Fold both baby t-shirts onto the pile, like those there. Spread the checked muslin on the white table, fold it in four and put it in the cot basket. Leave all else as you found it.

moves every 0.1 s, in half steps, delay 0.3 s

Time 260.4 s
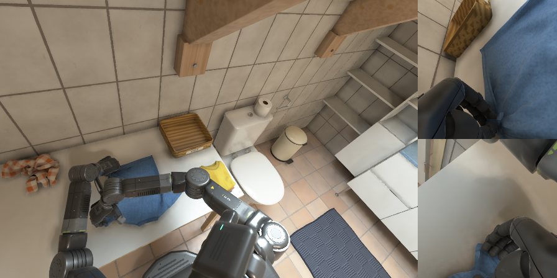C550 R450741319522596514418526449035t515522624i521572625m504572625r487573622l472574610e533683342 L437740373483596524431507428000t515459623i520444625m504446625r488450622l473448610e439710272

R503500499491500516500t500504500i500499500r500495500l500495500 L497498503504500502500
R504502500489500515500t500508498i500497499m500498499r500495500 L497496503503500503500
R504502502490500513500t501513497i500494499m500496499r500495500l500495499 L497496503
R502502501492500514500t501512497i500494499 L498496504501500503500
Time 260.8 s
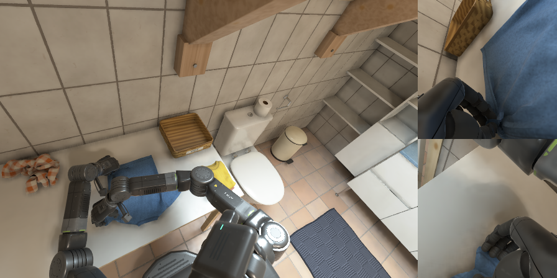C550 R450741319512599508416515448033t515523624i521571625m504570625r487571622l472573610e538686346 L436740374482595526431507428000t515459623i520444625m504446625r488450622l473448610e439710272

R503504499492500514500 L498498504
R503506499493500512500t500504499i500497500m500497500r500498500l500498500 L499498502502500501500
R503504499494500510500r500497500e513508505 L499496502504500502500
R503504499496500509500t499498501i500499500l500497500 L499496502
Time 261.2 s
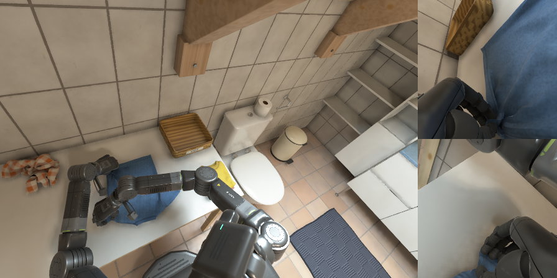C550 R449742319502600501415503447015t516536622i521566624m504566624r487565622l472567609e543690349 L435739375480594527431506428000t515459623i520444625m504446625r488450622l473448610e439710273

Rt499497501i500501500r500497500
Rt499496502i500501501l500498500
Rt500496502i500502501
Rt500496502
